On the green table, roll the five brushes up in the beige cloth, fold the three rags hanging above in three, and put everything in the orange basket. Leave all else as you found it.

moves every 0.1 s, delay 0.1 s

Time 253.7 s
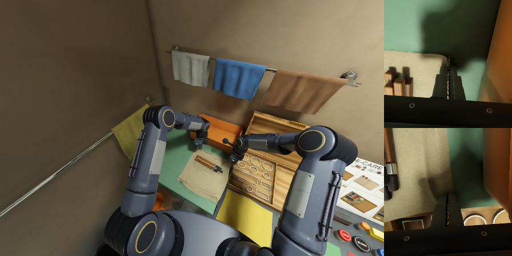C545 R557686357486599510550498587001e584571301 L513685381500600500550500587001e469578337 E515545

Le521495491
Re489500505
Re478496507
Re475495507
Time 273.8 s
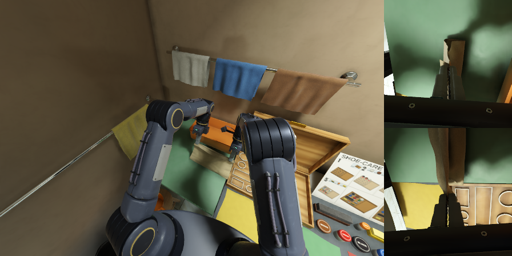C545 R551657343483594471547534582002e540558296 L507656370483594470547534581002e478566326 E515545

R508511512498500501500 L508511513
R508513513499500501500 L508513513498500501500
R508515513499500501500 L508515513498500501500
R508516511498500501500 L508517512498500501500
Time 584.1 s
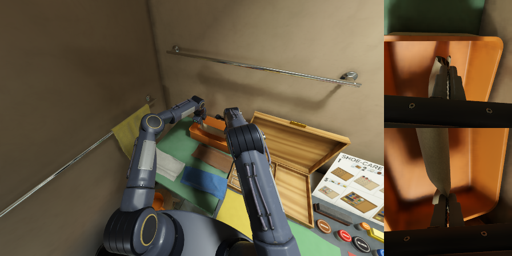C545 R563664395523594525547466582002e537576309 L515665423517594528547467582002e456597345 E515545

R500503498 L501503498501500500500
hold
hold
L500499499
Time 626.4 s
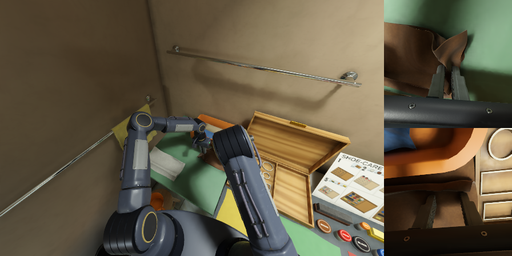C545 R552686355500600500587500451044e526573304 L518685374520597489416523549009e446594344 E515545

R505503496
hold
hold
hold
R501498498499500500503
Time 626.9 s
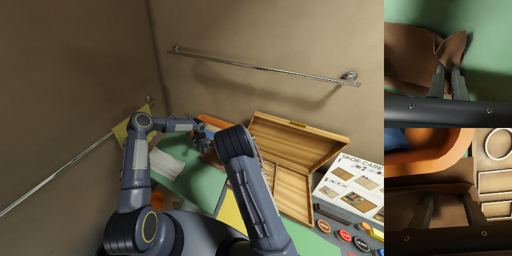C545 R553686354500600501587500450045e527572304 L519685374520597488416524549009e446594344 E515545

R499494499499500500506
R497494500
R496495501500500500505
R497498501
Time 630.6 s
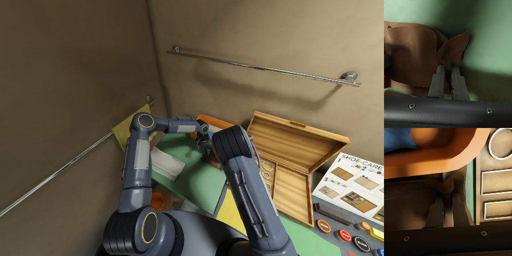C545 R551686356501600500587499450012e526573304 L524685371522597487416525548009e448595345 E515545

R498498499502500504500 L501497498
R498495498502500505500 L501495498
R499492498503500505500 L501493498
R499490499503500505500 L500493498
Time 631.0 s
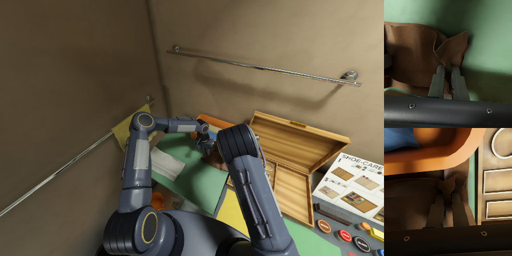C545 R550684355496600502587505450011e528571303 L524683370522597487416525548009e448594344 E515545

R499490498502500504504 L500492498
R498489499503500504500e507492496 L501492497500500499500
R497489498503500505500e507492496 L501491496
R497489498503500505500e509491496 L501490496499500499500
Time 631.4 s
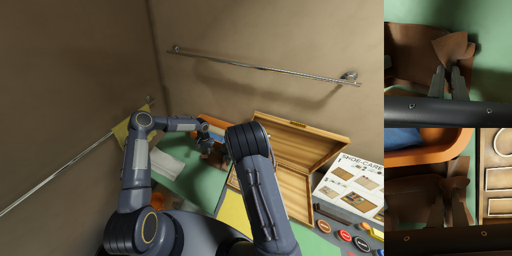C545 R549680355489599507586513450010e532566301 L524680369523597487417526549009e447592344 E515545

R497489498502500504500 L501489495
R496488498502500504504 L501489495499500499500
R495487498503500505500 L501488494
R494487498503500505500 L500487494499499499500
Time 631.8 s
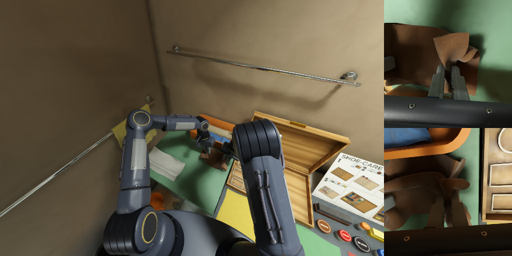C545 R548676355483598510585520451010e536562299 L524676368524596486417528548009e446590343 E515545

R495487497503500504500 L501487494
R497492497501500503500 L501491496500500499500
hold
hold
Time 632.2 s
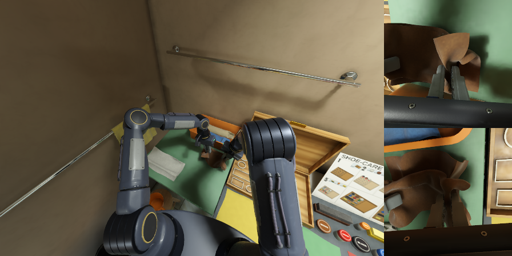C545 R546672354478597513584526452010e539558296 L525672366525596486417529548009e445587342 E515545

hold
R500499499
hold
hold
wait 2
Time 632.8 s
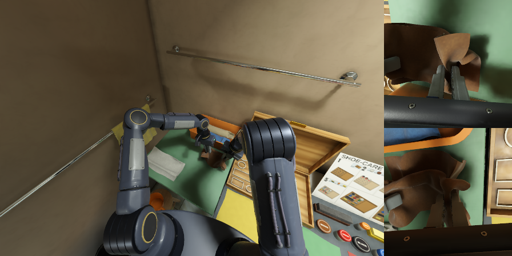C545 R546672354478597512584526452010e540558296 L525672366525596486417529548009e445587342 E515545

hold
R501506498 L499506499501500502500
R503512498 L498512500503500505500
R503515497 L497515500504500506500
R503513497 L498514500503500506500
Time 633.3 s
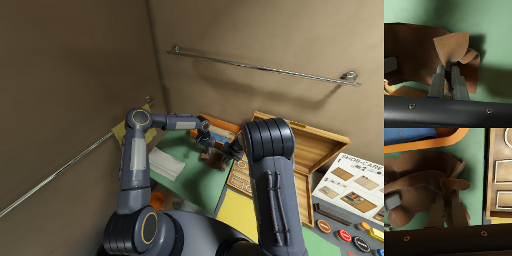C545 R547675354477597512584526452010e540559297 L524675366521597488416524549009e446587342 E515545

R503512497 L497513500503500505500
R502511498501500500500 L498512501504500505500e509504502
R502510498 L497511501504500506500
R502509497 L498511500504500506500
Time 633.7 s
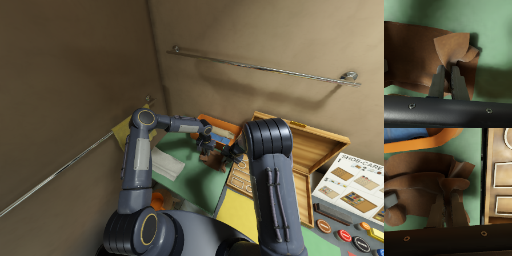C545 R548681353478597513584526452009e543562300 L523682367512599493414514549009e452588343 E515545

R502508497 L499511500504500506500
R502507498 L498510500503500506500
R502506499 L498507500503500507500
R501504499 L498505501504500506508
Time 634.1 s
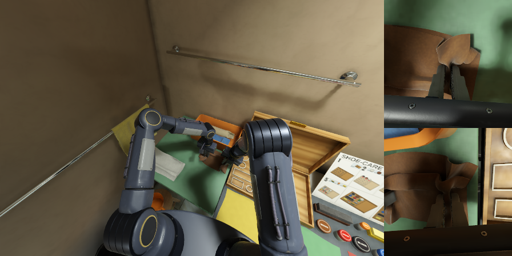C545 R548684353478597513584526452010e544564302 L522685368504600498414505550009e456588343 E515545

L498504500
L498504500501500501510
L497504501500499501506
L496503501500499501505
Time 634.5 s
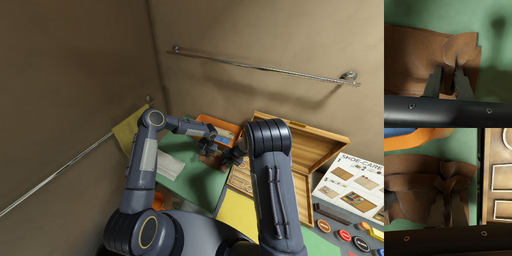C545 R549684353478597513584526452010e544564302 L522686368500600500414500550019e459587343 E515545

L495503501500500500500
L494503501500500500514
L492503502
L492503503500500500509
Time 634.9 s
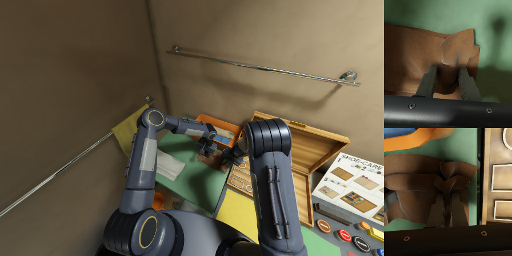C545 R549684353478597513584526452010e544564302 L521686369500600501413500550033e459587342 E515545

L491503503
L493503502500500500509
L493503502
hold
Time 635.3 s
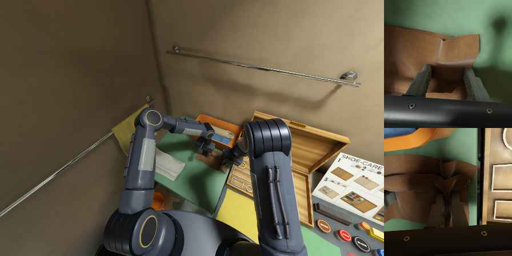C545 R549684353478597513584526452010e544564302 L518686370500600501413500550050e457587342 E515545

L496503500
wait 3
L499504499
L499505498500500501494
R498500500
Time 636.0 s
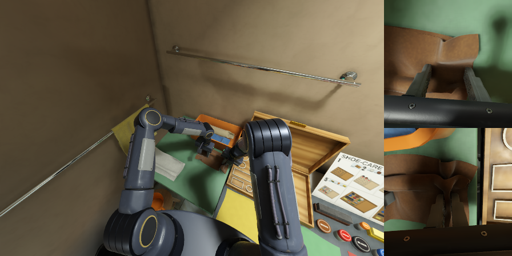C545 R549684353478597513584526452010e544564302 L518686370500600501413500550050e456587342 E515545

R497500501
R496500502
R496500502 L499505499499500500494
R496500501
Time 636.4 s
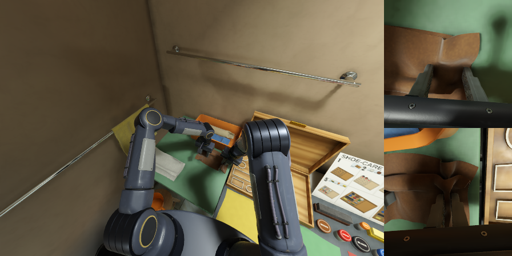C545 R548684353478597513584526452010e543565303 L518686370500600501413500550044e457587342 E515545

R496500501 L498505499500500501494
R496500501
R496500502 L499505498500500500494
R496500502
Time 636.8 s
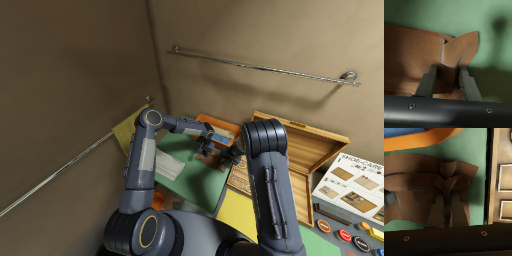C545 R546684354478597513584526452010e542565303 L518686371500600501413499550033e457587343 E515545

R496500502 L498505499500500500494
R497500501
R497500501 L498505498499500501494
hold
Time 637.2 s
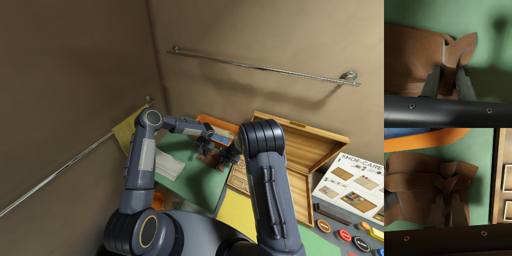C545 R545685355478597513584526452010e541565303 L518686371500600501413500550023e457587343 E515545

L499505498500500500494
L498505498500500500500
L498505499500500500496
hold
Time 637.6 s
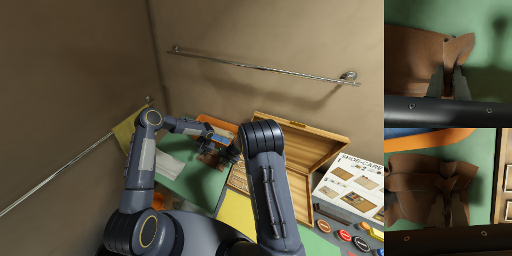C545 R544685355478597513584526452010e541565303 L518686370500600501413500550012e457587342 E515545

L498505498500500500496
hold
L498505499499500501497
L499505498499500501504
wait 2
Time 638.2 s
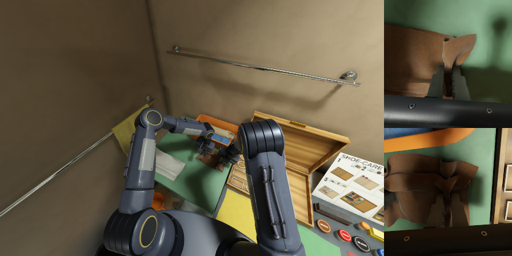C545 R544685355478597513584526452010e541565303 L518686371500600500413500550011e457587343 E515545

R499498499 L499502498499500498500
R499496500 L499498498498500497500
R499495500 L500495498497500496500
R499494499 L501492498497500495500
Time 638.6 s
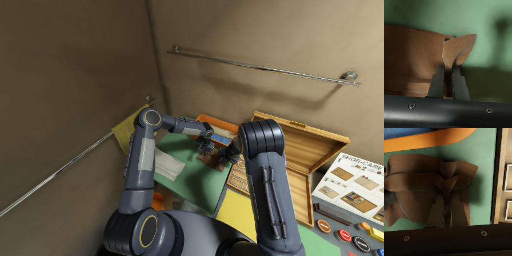C545 R544684355478597513584526452010e541565302 L518686370502600499414502550010e455587342 E515545

R499493499 L501491498498499495500
R499492499e494499498 L500490498498499496504
R500492500 L501489498497500496500
R499492500 L501489499497500495500e489504501
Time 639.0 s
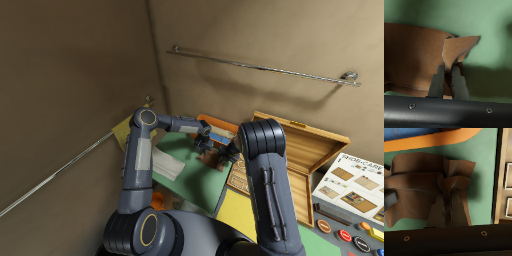C545 R543681355477597513584526452009e539564301 L518682370508600496414509549010e451586342 E515545

R498491500 L502489498498500495500e489504501
R497490500 L502489497498500496500
R497488500500500501500 L502488497497500496500
R497487500 L501487497497500495500
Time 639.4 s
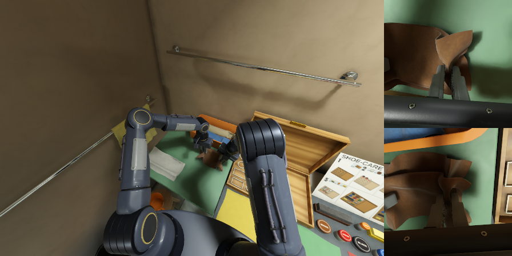C545 R543678356478597513584526452009e538562299 L519678369515599492415517549010e447587342 E515545

R497487500 L502486498497500495500
R496487500501500500504 L502487497498500496500
R498491500 L501492498499500497500
hold
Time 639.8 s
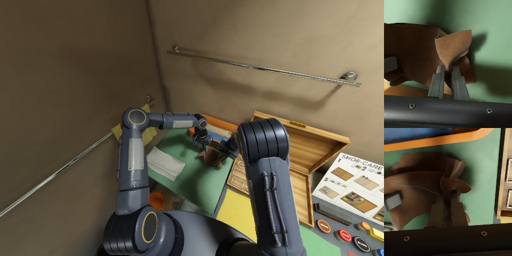C545 R541672356477596513583527452009e537559296 L520673369521597488416524548010e443586341 E515545

R500500499
R500500499500500500504
hold
hold
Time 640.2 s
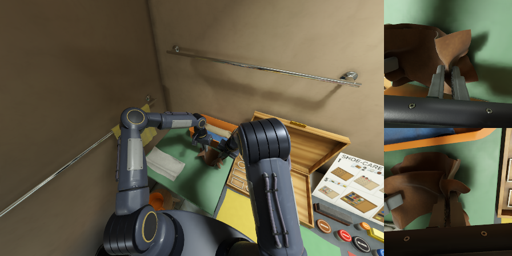C545 R541672356477596514583527452005e537559296 L520672368523597488416526548010e442586341 E515545

hold
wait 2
R499495499500500501490 L500494498500500500490
R498490499 L499489498
R498486499 L498486499499500500500
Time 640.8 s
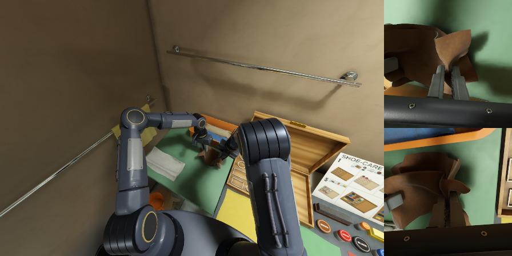C545 R541671356476596514583527452005e537559295 L519671368523597488416526548010e442586340 E515545

R497486499 L498487499499500499500
R497486500 L498487499
R497486501 L498486500
R498485501 L498485500
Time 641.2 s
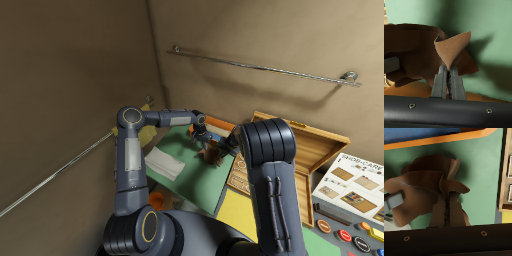C545 R540665357476596514583528452005e537556293 L519666368523596487417527548004e441583339 E515545

R497485501 L498484501
R497485501 L497484501
R497484501 L497483501
R497483501 L497483501
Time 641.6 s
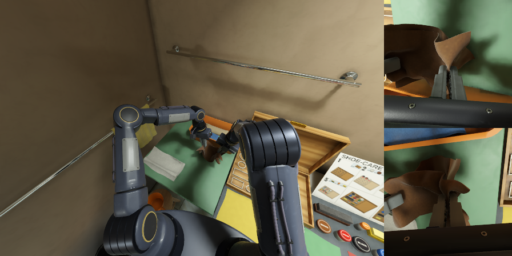C545 R538659357476596514583528452005e536554290 L517660369523596487417527548004e440580337 E515545

R497484501e494498495 L497485501e497499498
R498489501e495500497 L498490501
L499496500
hold
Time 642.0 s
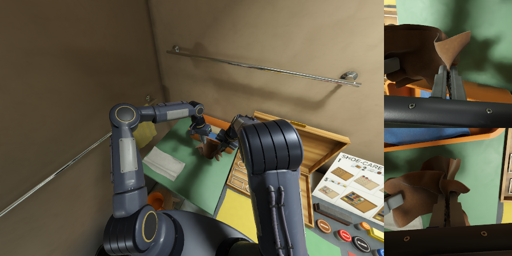C545 R537653358476596514583528452005e534553287 L516654370523596487417527548004e439578336 E515545

hold
hold
hold
hold
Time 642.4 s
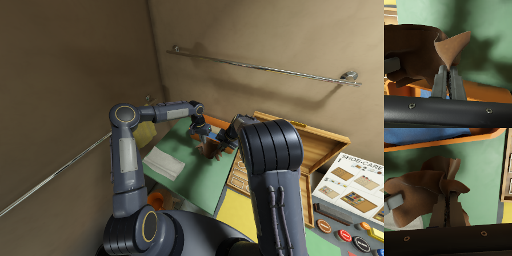C545 R537653358476596514583528452005e534553287 L516653370523596487417527548004e439578336 E515545

hold
hold
hold
hold
